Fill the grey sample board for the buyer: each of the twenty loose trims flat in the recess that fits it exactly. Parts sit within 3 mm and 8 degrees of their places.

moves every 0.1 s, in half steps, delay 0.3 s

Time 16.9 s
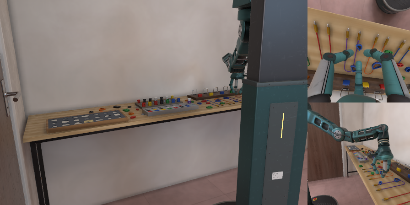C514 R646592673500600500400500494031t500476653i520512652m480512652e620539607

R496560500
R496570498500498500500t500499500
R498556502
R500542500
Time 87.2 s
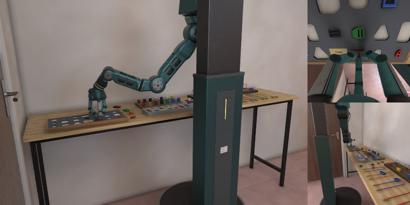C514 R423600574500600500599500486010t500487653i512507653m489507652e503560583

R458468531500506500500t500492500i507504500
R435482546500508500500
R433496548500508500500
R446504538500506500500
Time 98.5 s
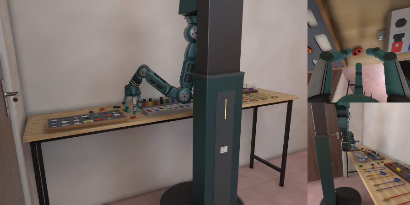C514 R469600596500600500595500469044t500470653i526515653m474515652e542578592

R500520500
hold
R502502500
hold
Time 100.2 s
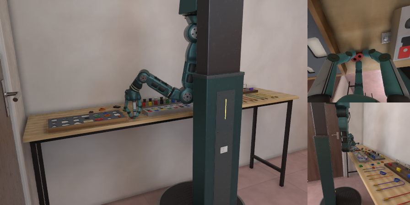C514 R469607596499600500595501469024t500482654i518510653m481511653e545578592

R498480500
R494458500
R470444504500506500500
R434440506500516500500
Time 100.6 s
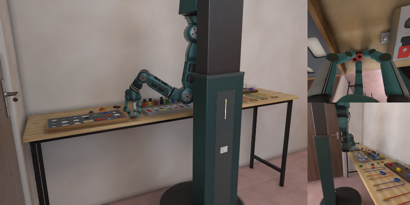C514 R469606596500600500595500469024t500482652i518510652m481511652e544578592

R400454510500522500500
R381474512500526500500
R375492512500528500500
R373498512500528500500
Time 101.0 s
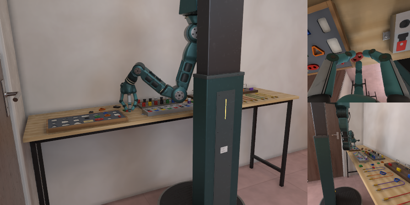C514 R457595597500600500592500460024t500482652i518510652m481511652e528574592

R375500512500528502500
R379500512500528502500
R394502509500522502500
R420506507500516502500
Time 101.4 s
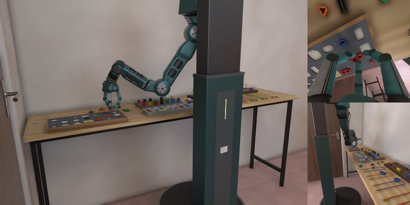C514 R431594600501600500582499443024t500482652i518510652m481511652e506562591

R452506503500510504500
R480504501
hold
hold
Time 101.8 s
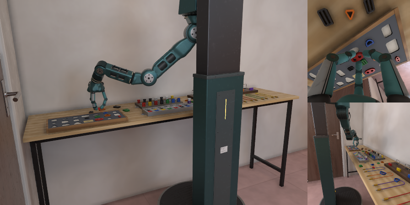C514 R414594601501600499574499433024t500482652i518510652m481511652e492549591

hold
R498516500
R498532500
R500534502
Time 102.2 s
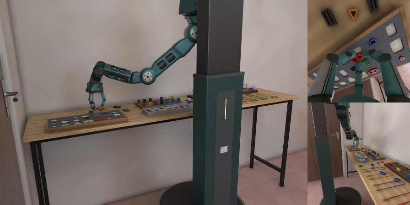C514 R414594601500600500574500432024t500482652i518510652m481511652e492549591

R500524502
R500514500
R500510500
hold
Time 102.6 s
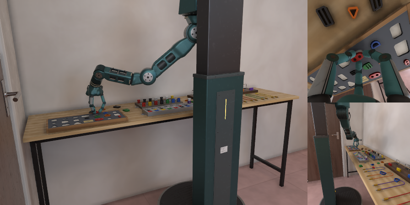C514 R413600601500600500574500432024t500482652i518510652m481511652e492550591

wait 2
Rt500501500i499500500m501499500
Rt500501500m501500500
Rt500499500i501501500m499501500
Rt500498500i502501500m498501500
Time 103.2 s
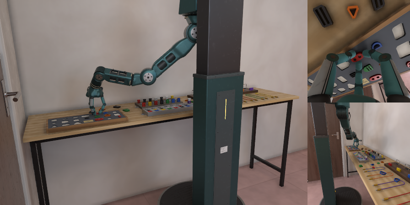C514 R413601601500600500574500432024t500482652i518510652m481511652e492550591

Rt500497500i503502500m498501500
Rt500497500m498501500
Rt500497500m499500500
Rt500497500i502501500m501499500
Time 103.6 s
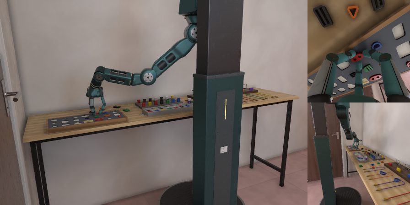C514 R413601601500600500574500432026t500481653i519511652m479512652e492550591

R498494498t500499500
R494484494i502501500
R492482495t500499500i500500501
R496488496i499500500
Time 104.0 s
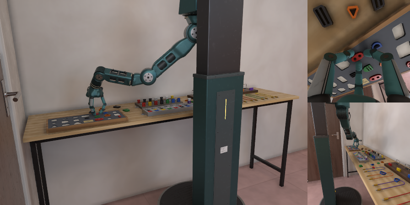C514 R413601601500600500574500432031t500477653i521512652m479512653e492550591

hold
hold
hold
Rt500505500i496497500m504497500
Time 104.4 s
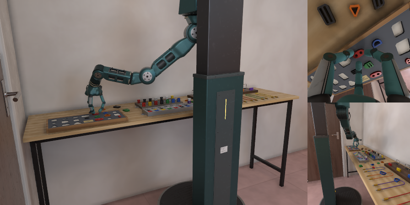C514 R412599600500600500574500432031t500476653i521512653m480512652e491548591

hold
Rt500505500i496497500m504497500
Rt500505500i495497500m505497500
Rt500505500i495497500
Rt500505500i495497500m505497500
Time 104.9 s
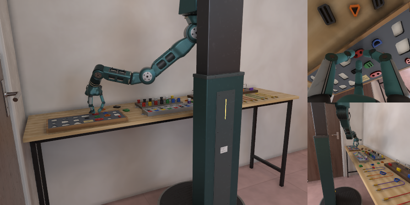C514 R412599600500600500574500432022t500481653i517510653m483510653e491548591

Rt500505500i495497500m505497500
Rt500502499i498499499m502499499
Rt500502499i497499499m502499499
Ri498499499m502499499
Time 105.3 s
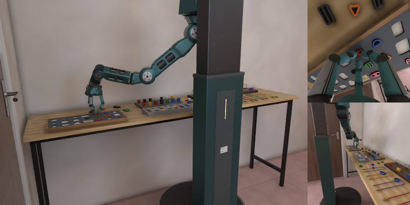C514 R412599600500600500574500432010t500487653i512507653m488507653e491548591

R500506500t500502500
R500518500t500501500
R500524500
R500522500
R502522500
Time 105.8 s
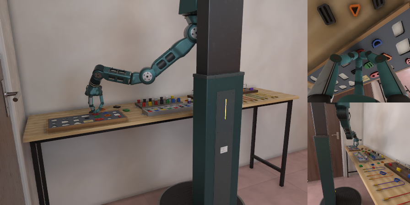C514 R412600600499600500574500432004t500490652i509505652m491505652e491548591

hold
R502514500
R502498500
R502492500
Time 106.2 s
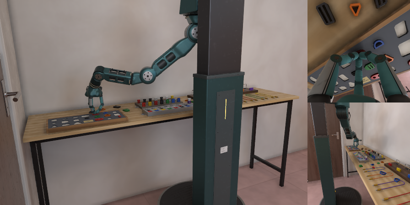C514 R412601600498600500574501432003t500490651i509505651m492505651e491548591

hold
R502494500
hold
hold
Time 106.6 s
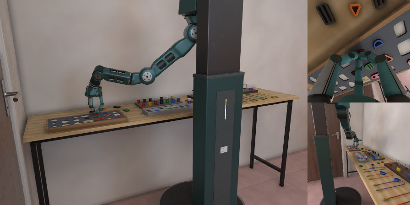C514 R412600600500600500574500432004t500490652i509505652m492505652e491548591

hold
R505484516500510500500
R514470535500522500500t500494501i505503501m495503501
R528472568500542500500t500484501i514508501m486508501
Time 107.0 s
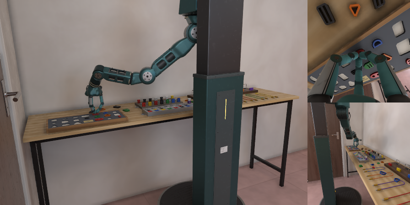C514 R412600600500600500574500432004t500490652i509505652m491505652e491548591

R540486596500562498500t500478501i519511501m480511501
R545494613500574498500t500482500i516510500m483510500
R546498617500576500500
R548500619500578500500
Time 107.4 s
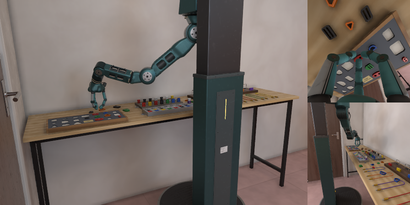C514 R417595613500600500552500415029t500476653i519511652m481511652e492549595

R548500617500578498500
R548504615502576498500
R545510609502572498500
R536524588500558498500
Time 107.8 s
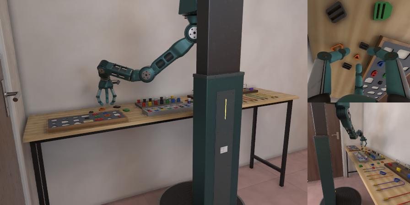C514 R427595637499600499499499400052t500466653i529517652m470517652e491547607

R524530561500540500500
R514524529502520500500
hold
R500500500
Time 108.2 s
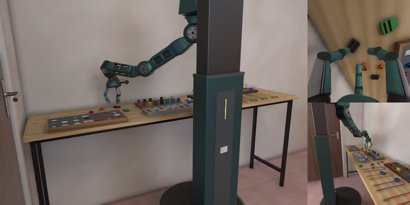C514 R435599656500600499458499409052t500466653i529517652m470517652e489540617

R498500500500500500500
R500500500
R500502500
R500520498
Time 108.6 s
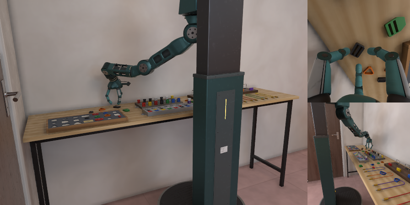C514 R435600657500600500455500411052t500466653i529517652m470517652e489539618

R500534498
R500536498
R500526500
R500514500
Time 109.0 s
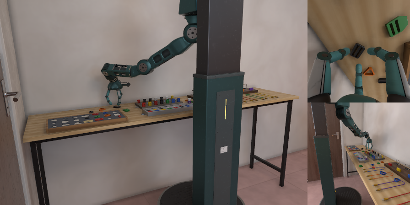C514 R435604657500600500455500411052t500466653i529517652m470517652e489539618

hold
hold
Rt500503500i498499500m502499500
Rt500505500i496498500m504498500
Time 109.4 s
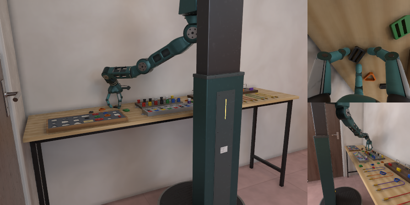C514 R435607657500600500455500411052t500466653i529517652m470517652e488538618

Rt500505500
Rt500505500i496498500m504498500
Rt500505500i496498500m504498500
Rt500505500i496498500m504498500
Rt500502500i499499500m501499500
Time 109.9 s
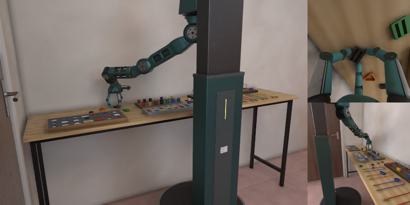C514 R435607657500600500455500411043t500470653i526515652m474515652e488538618

Rt500501499
hold
R498498500
R498490500t500502499
R500476500502502504500
R502466498505506508500
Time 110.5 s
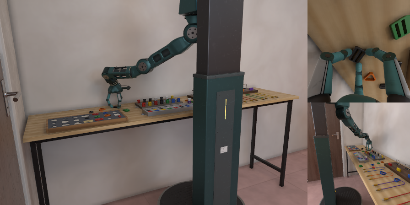C514 R435607657500600500455500411042t500471653i525514653m474515653e488538618

R505462490507520520500
R507462482510532531500
R510470473511544543500
R510476469509552552500
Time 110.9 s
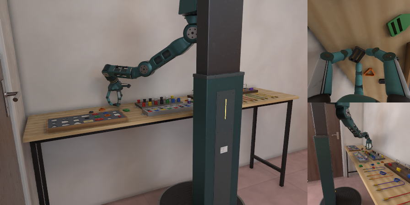C514 R435601656493600503450499414042t500471652i525515653m474515653e492544616

R512484469504554556500
R510490469498552558500
R510494469492550561500
R510496467484550561500
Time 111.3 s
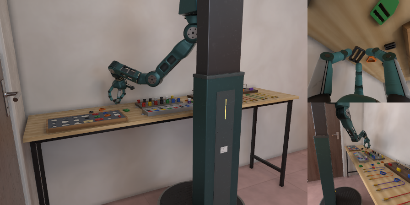C514 R436595651463591517426482435042t500471652i525515653m474515653e504559610

R510498465474550558500
R510498465465548552500
R508500465455546545500
R508500463448546539500
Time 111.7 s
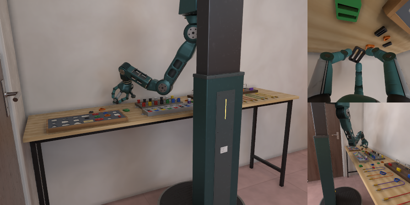C514 R437594644436572527424444467042t500471652i525515653m474515653e519569604

R508500461442546534500
R508500461438544528500
R508500463435542520500
R508500461435542514500
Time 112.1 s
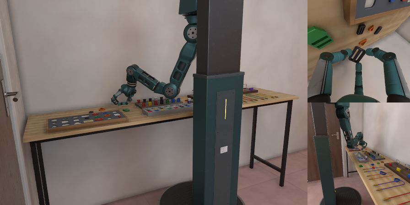C514 R439593636426561528441421515042t500471652i525515653m474515653e527573603

R508500461434544506500
R506498462434546500500
R504498464435548494500
R506498464437550488500
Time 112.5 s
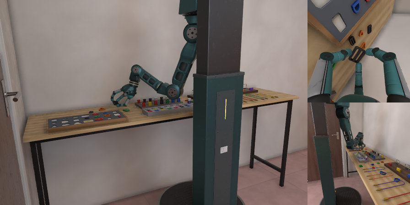C514 R440594628427564523462434565042t500471652i525515653m474515653e530574604

R506498464441552484500
R506498464445554480500
R504500464448556477500
R504498464452560475500
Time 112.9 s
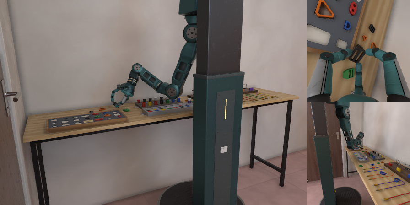C514 R442593620439578516489472596042t500471652i525515653m474515653e529574605

R506500464456562475500
R506500464460564473500
R506500464466566472500
R504500462472568470500
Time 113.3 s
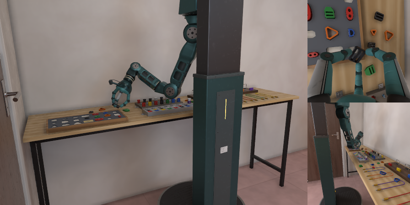C514 R443593612459591508529505596042t500471652i525515653m474515653e526573604

R504500462478570469500
R504500464482570469500
R504502468488562473500
R504504474494548476500
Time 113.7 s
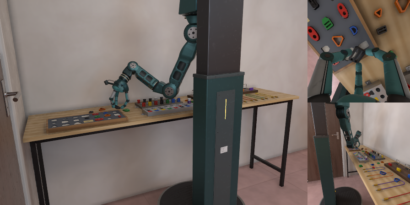C514 R445594605482598502572511569042t500471652i525515653m474515653e523572601

R503504484497528484500
R502502494500512494500
hold
hold
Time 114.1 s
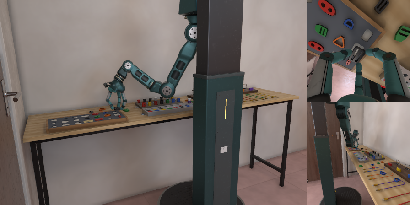C514 R446595599499600500592501539042t500471652i525515653m474515653e519570598

R500516500500498500500
R500530498
R500534500
R500524500
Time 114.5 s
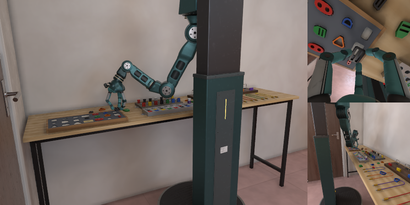C514 R446596599499600500592500538042t500471652i525515653m474515653e519570598

R500516500
R500508500
R500504500
hold
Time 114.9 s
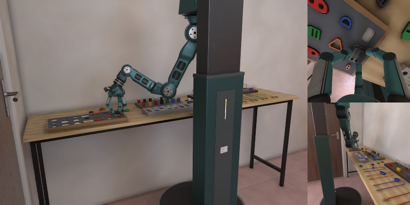C514 R446601599500600500592500539042t500471652i525515653m474515653e521571597

hold
Rt500501500
Rt500501500i499500500m500500501
Rt500499500i501501500m499501500
Rt500498500i502501500m498501500
Rt500497500i503502500m497502500
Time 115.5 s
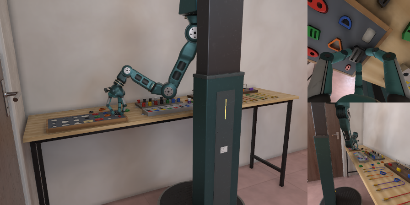C514 R446601599500600500592500539042t500471652i525515653m474515653e522571597

R500500500
Rm497502500
hold
R502486502m498501500
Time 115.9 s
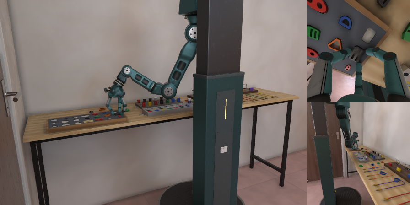C514 R446601599500600500592500539047t500468653i527516653m473516652e522571597

R506462506
R526446524500502502500m501500500
R560446554500504506500t500499500
R589460578501506508500
R602474590503508508500
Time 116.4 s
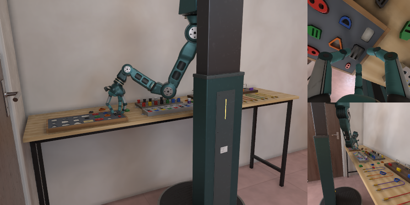C514 R447596600499600500592501539049t500468653i528516653m470517652e521571598

R604486591504510506500
R606494591504512506500
R606498589504516506500
R608500587506518506500
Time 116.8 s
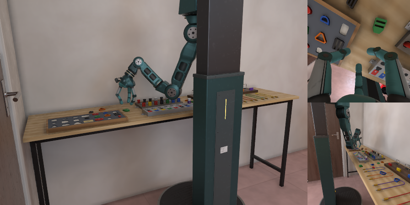C514 R464589616493600501594506534049t500467653i528516653m471517652e534575603

R610502587508522505500
R614502585508524503500
R614502583510526501500
R613502581510528501500
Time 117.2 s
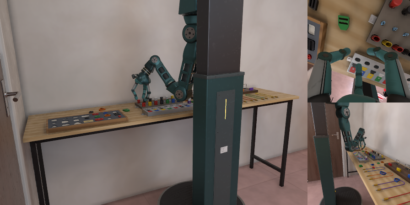C514 R486588634488599506597510523049t500467653i528516653m471517652e547578602

R615502579510530501500
R617502575510530499500
R619502572512530497500
R621502570512530495500
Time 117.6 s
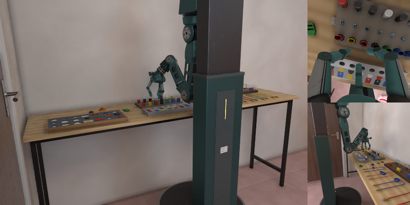C514 R509588651487598514599512505049t500467653i528516653m471517652e554579599

R623500566510530495500
R624500564510528493500
R626502560509526491500
R628502558509524491500
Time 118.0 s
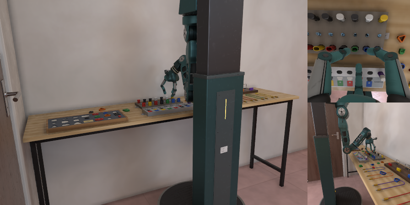C514 R534588665492597524598512485049t500467653i528516653m471517652e557579601

R630500554509522491500
R630500552507518490500
R631500548505516490500
R633502545503514490500
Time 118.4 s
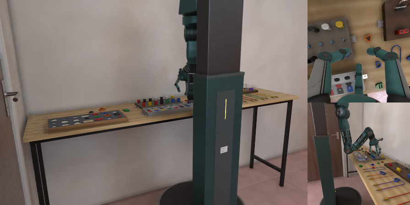C514 R560588678500595530595510469049t500467653i528516653m471517652e562578607

R635502543501512490500
R635502541497510490500
R635504539493508492500
R633508537490506495500
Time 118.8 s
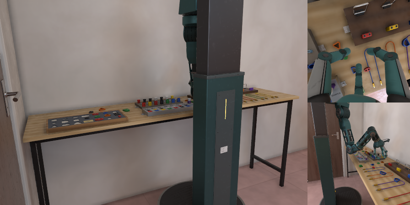C514 R587589687509594533591505459049t500467653i528516653m471517652e572574617

R625516536484504501500
R612522533476502508500
R592526526471500512500
R569530520471500516500
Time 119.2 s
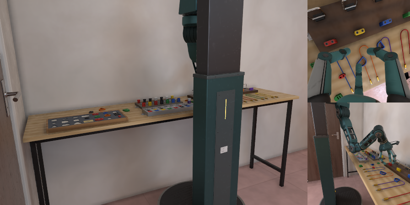C514 R615590695515595527589499455049t500467653i528516653m471517652e587565628

R547532513475500516500
R525532508481500511500
R510526503488498507500
hold
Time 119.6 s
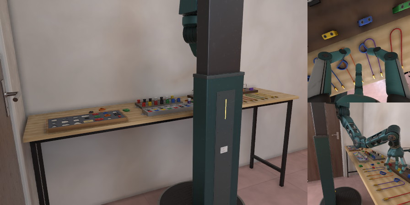C514 R632596699504600507589499455049t500467653i528516653m471517652e602548640

hold
hold
R500520500
R500536502
